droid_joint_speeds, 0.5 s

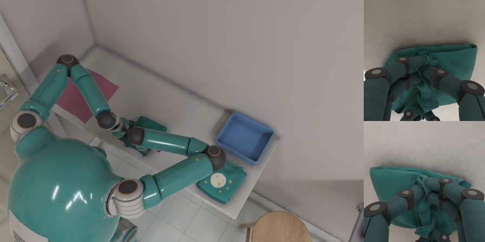R joints 95 52 -78 140 56 -89 -73, 378 -69 839, 37 9 -93, -93 -3 -37, 0, tips 0 -9 143, 12 8 144, -12 8 145. L joints 101 44 -82 136 57 -90 -63, 371 33 839, 37 -7 -93, 93 3 37, 0, tips 0 6 142, 12 -8 144, -12 -8 144. Torso joints 415. Base. Camera -169 -593 2280, 43 28 -86, 56 -83 1

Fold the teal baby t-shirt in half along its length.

[0.01, 0.01, 0.03, -0.01, 0.08, 0.02, -0.02, 0.78, 0.000, -0.084, 0.037, 0.000, 0.071, 0.026, 0.000, 0.075, 0.026, 0.00, 0.01, 0.03, -0.01, 0.08, 0.02, -0.03, 0.77, 0.000, 0.084, 0.036, 0.000, -0.071, 0.024, 0.000, -0.074, 0.025, 0.000, 0.000, 0.000, 0.000]
